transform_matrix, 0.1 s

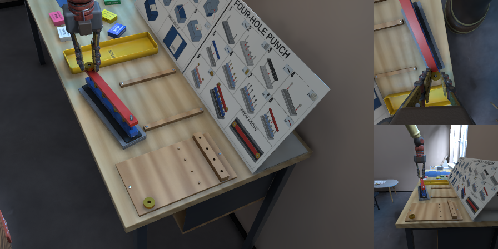R 527 443 111, 0 0 -100, -97 23 0, 25. Camera 264 -408 869, 39 52 -76, 85 -51 9
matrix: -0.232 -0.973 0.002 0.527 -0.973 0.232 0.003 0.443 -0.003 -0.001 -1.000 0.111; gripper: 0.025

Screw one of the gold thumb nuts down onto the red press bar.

matrix: -0.483 -0.876 0.002 0.528 -0.876 0.483 0.001 0.443 -0.001 -0.001 -1.000 0.111; gripper: 0.037
